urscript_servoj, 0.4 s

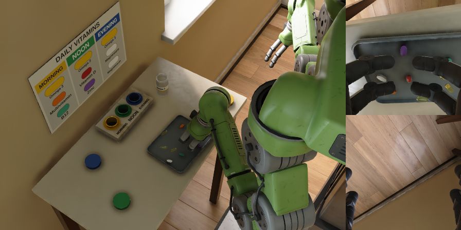R joints 62 -17 61 54 138 122 21, 269 -550 -8, 0 0 -100, 57 82 0, 126, tips 18 -74 147, 18 74 147, -18 74 147, -18 -74 147. L joints -39 -30 42 99 130 123 75, 360 7 26, 24 -4 -97, 17 99 0, 18, tips 18 17 131, 18 -17 131, -18 -17 131, -18 17 131. Torso joints 750. Base. Camera 17 667 1144, 33 -50 -80, -84 -54 0
servoj([1.0791, -0.2988, 1.0579, 0.9509, 2.4122, 2.1208, 0.3734]) # right
rq_move(0) # right
set_thumb([0.018, -0.074, 0.147]) # right
set_index([0.018, 0.074, 0.147]) # right
set_middle([-0.018, 0.074, 0.147]) # right
set_ring([-0.018, -0.074, 0.147]) # right
servoj([-0.6872, -0.5229, 0.7308, 1.7333, 2.2775, 2.1400, 1.3125]) # left
rq_move(218) # left
set_thumb([0.018, 0.017, 0.131]) # left
set_index([0.018, -0.017, 0.131]) # left
set_middle([-0.018, -0.017, 0.131]) # left
set_ring([-0.018, 0.017, 0.131]) # left
set_torso([0.750])
set_base([0.000, 0.000, 0.0000])

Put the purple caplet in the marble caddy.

servoj([-0.6982, -0.5081, 0.6979, 1.7249, 2.2761, 2.1170, 1.3994]) # left
set_index([0.018, -0.018, 0.131]) # left
set_middle([-0.018, -0.018, 0.131]) # left
set_ring([-0.018, 0.018, 0.131]) # left
